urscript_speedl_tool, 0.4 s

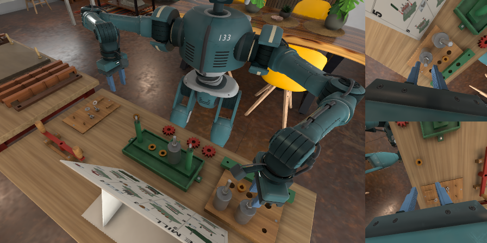R -241 487 671, 0 100 0, -53 0 -85, 46. L 214 498 221, -1 100 -1, 11 1 99, 30. Base. Camera 1475, 3 72 70, 100 -5 0

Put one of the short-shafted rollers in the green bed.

speedl(in_tool([0.000, 0.000, 0.000, 0.00, 0.00, 0.00]), a=5) # right
rq_move(148) # right
speedl(in_tool([-0.002, 0.000, 0.012, -0.02, -0.02, 0.15]), a=5) # left
rq_move(186) # left
set_base([0.000, 0.000, 0.000])
